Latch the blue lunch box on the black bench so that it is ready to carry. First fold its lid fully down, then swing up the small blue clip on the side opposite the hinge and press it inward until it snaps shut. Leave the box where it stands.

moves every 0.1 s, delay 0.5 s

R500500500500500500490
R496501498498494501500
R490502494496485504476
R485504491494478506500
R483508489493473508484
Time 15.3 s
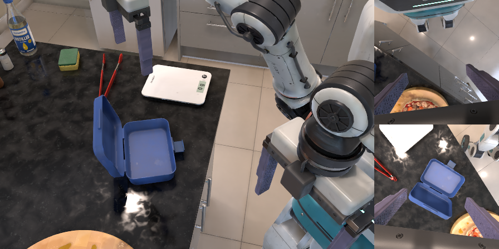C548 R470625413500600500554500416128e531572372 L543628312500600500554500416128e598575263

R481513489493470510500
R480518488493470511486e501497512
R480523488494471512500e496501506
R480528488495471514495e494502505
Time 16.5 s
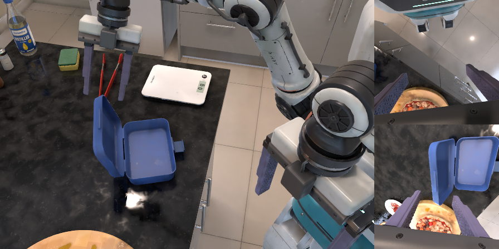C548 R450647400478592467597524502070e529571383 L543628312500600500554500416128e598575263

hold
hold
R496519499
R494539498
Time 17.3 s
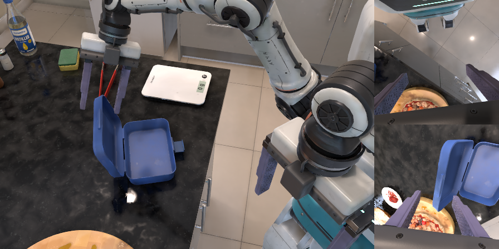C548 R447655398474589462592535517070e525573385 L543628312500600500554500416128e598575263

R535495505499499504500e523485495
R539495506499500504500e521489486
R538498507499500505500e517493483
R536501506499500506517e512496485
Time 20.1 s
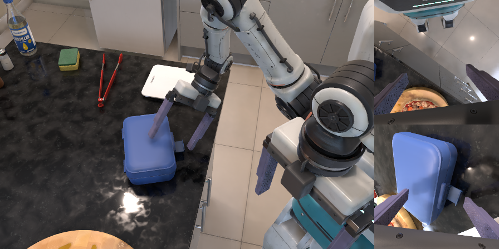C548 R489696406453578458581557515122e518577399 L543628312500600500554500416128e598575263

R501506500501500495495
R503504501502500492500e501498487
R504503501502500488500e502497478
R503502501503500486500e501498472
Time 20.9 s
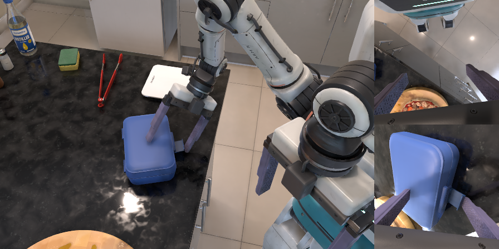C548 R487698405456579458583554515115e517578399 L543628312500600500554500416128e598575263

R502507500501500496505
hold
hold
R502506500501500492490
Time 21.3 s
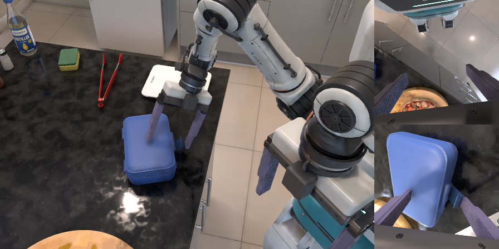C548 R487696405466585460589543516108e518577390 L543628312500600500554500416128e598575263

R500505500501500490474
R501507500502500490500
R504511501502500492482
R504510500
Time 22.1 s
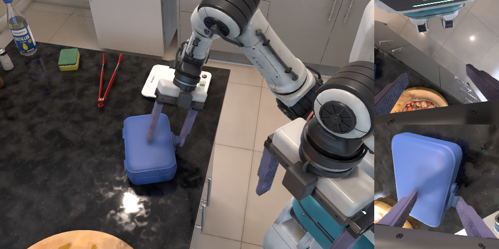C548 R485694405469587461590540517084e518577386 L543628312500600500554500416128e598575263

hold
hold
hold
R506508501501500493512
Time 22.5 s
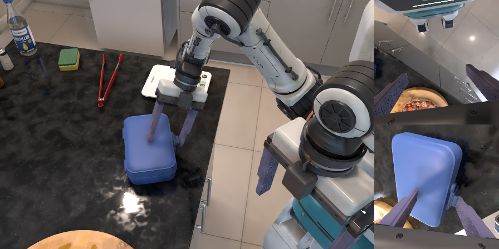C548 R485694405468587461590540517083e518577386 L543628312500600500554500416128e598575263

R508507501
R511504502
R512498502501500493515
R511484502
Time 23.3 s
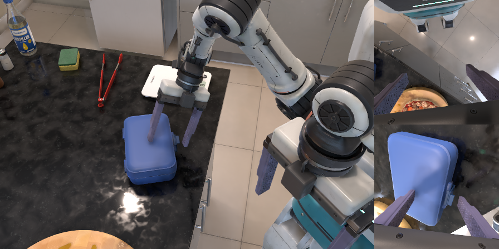C548 R487694405471588462591538517102e519577386 L543628312500600500554500416128e598575263

R508472501e520492490
R510466502e524491488
R512462502e520496484
R508475501e509500487
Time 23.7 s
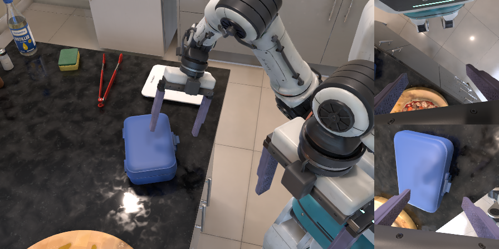C548 R492683406473589462592535517123e525574379 L543628312500600500554500416128e598575263

R502492500
hold
hold
hold
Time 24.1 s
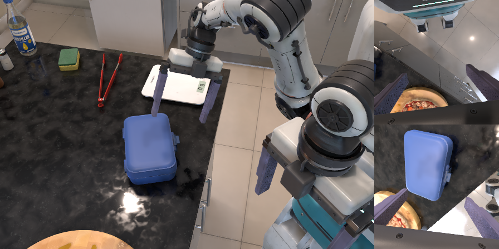C548 R496668407473589462592535517126e535570373 L543628312500600500554500416128e598575263

hold
hold
hold
hold
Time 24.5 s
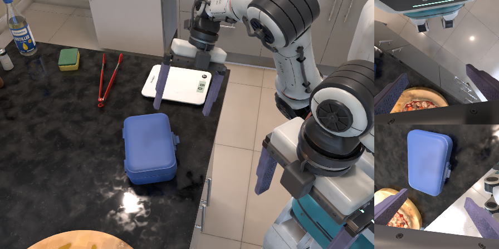C548 R497664407474589462592535517126e537570370 L543628312500600500554500416128e598575263

hold
hold
hold
hold
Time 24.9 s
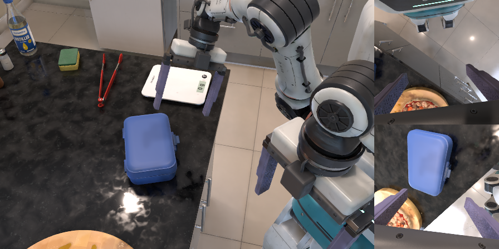C548 R497664407474589462592535517126e537570370 L543628312500600500554500416128e598575263

hold
hold
hold
hold
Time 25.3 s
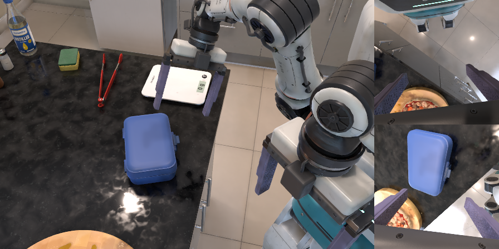C548 R497664407474589462592535517126e537570370 L543628312500600500554500416128e598575263

hold
hold
hold
hold
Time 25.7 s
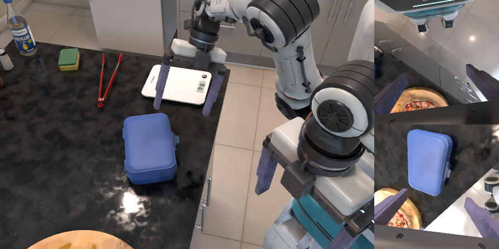C548 R497664407474589462592535517126e537570370 L543628312500600500554500416128e598575263

hold
hold
hold
hold
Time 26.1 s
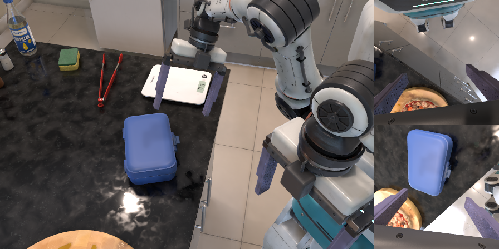C548 R497664407474589462592535517126e537570370 L543628312500600500554500416128e598575263

done
